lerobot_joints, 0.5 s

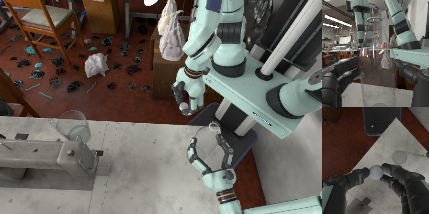R joints -24 20 -3 118 -39 60 -61, 471 -118 257, 1 0 -100, 13 99 0, 25, tips 0 -24 175, 15 23 178, -15 23 177. L joints 21 65 16 86 2 108 -84, 498 33 199, -50 -86 5, -86 50 0, 81, tips 0 57 176, 15 -47 178, -15 -47 178. Torso joints 512. Camera 850 96 850, -42 -37 -83, -72 69 6
{"right_j1.pos": -23.6, "right_j2.pos": 19.8, "right_j3.pos": -2.6, "right_j4.pos": 118.2, "right_j5.pos": -39.4, "right_j6.pos": 60.0, "right_j7.pos": -61.4, "right_grip.pos": 16, "right_thumb_x.pos": 0.0, "right_thumb_y.pos": -24.1, "right_thumb_z.pos": 175.5, "right_index_x.pos": 15.2, "right_index_y.pos": 23.2, "right_index_z.pos": 177.6, "right_middle_x.pos": -15.2, "right_middle_y.pos": 22.8, "right_middle_z.pos": 177.3, "left_j1.pos": 20.8, "left_j2.pos": 65.5, "left_j3.pos": 16.0, "left_j4.pos": 86.1, "left_j5.pos": 2.4, "left_j6.pos": 107.7, "left_j7.pos": -84.2, "left_grip.pos": 53, "left_thumb_x.pos": 0.0, "left_thumb_y.pos": 56.6, "left_thumb_z.pos": 176.1, "left_index_x.pos": 15.2, "left_index_y.pos": -46.9, "left_index_z.pos": 177.7, "left_middle_x.pos": -15.2, "left_middle_y.pos": -46.9, "left_middle_z.pos": 177.8, "t1.pos": 512.4}

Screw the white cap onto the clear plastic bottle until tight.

{"right_j1.pos": -23.3, "right_j2.pos": 18.6, "right_j3.pos": 5.5, "right_j4.pos": 107.8, "right_j5.pos": -43.1, "right_j6.pos": 76.9, "right_j7.pos": -100.1, "right_grip.pos": 6, "right_thumb_x.pos": 0.0, "right_thumb_y.pos": -19.1, "right_thumb_z.pos": 174.0, "right_index_x.pos": 15.2, "right_index_y.pos": 18.4, "right_index_z.pos": 176.4, "right_middle_x.pos": -15.2, "right_middle_y.pos": 19.6, "right_middle_z.pos": 176.9, "left_j1.pos": 20.9, "left_j2.pos": 65.5, "left_j3.pos": 16.0, "left_j4.pos": 86.1, "left_j5.pos": 2.3, "left_j6.pos": 107.7, "left_j7.pos": -84.2, "left_grip.pos": 43, "left_thumb_x.pos": 0.0, "left_thumb_y.pos": 49.4, "left_thumb_z.pos": 175.7, "left_index_x.pos": 15.2, "left_index_y.pos": -41.4, "left_index_z.pos": 177.1, "left_middle_x.pos": -15.2, "left_middle_y.pos": -38.6, "left_middle_z.pos": 177.0, "t1.pos": 512.4}
